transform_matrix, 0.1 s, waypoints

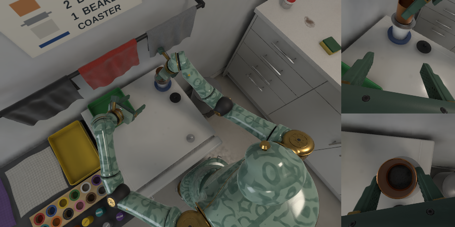R 716 -45 977, 43 16 -89, 34 -94 0, 57. L 644 154 1009, 31 -76 -57, -93 -38 1, 80. Base. Camera 299 198 1795, 25 -18 -95, -57 -82 0
right matrix: 0.835 0.339 0.433 0.716 0.300 -0.941 0.158 -0.045 0.461 -0.002 -0.887 0.977; gripper: 0.057
left matrix: 0.220 -0.926 0.306 0.644 -0.527 -0.377 -0.762 0.154 0.821 0.007 -0.571 1.009; gripper: 0.080
base: 0.000 0.000 0.000

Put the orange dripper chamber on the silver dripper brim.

right matrix: 0.835 0.339 0.434 0.716 0.300 -0.941 0.157 -0.046 0.461 -0.001 -0.887 0.977; gripper: 0.055
base: 0.000 0.001 0.000
